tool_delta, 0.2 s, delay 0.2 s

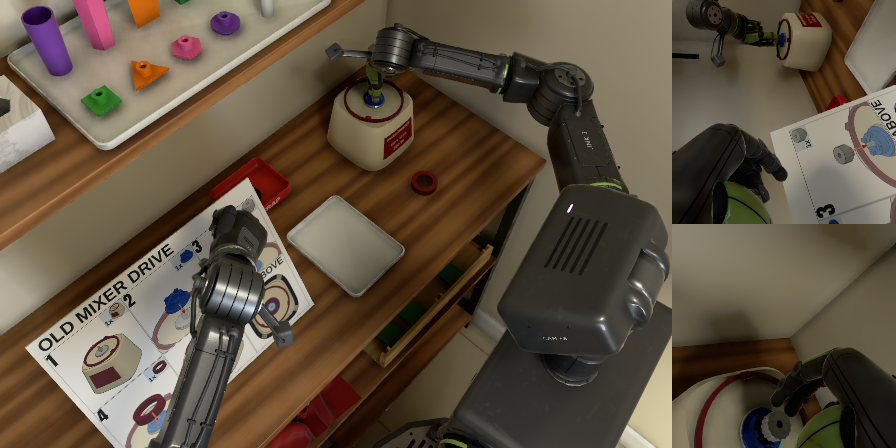R 95 980 980, -1 100 0, 2 0 100, 32, tips 14 23 124, 24 70 125, 6 70 125, -10 41 59, -22 40 54. L -162 849 514, -58 72 37, -53 0 -85, 30, tips 15 -15 124, 15 -78 126, 7 -43 74, -10 -40 66, -21 -39 60. Base. Camera 1144, 1 84 55, 100 -1 0

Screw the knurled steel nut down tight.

R500501499500500406501t500500500i500501500m500501500r500498505l500500503 L500500500500500500499t500500500i500500500m500500500r500500500l500500499 B500500500
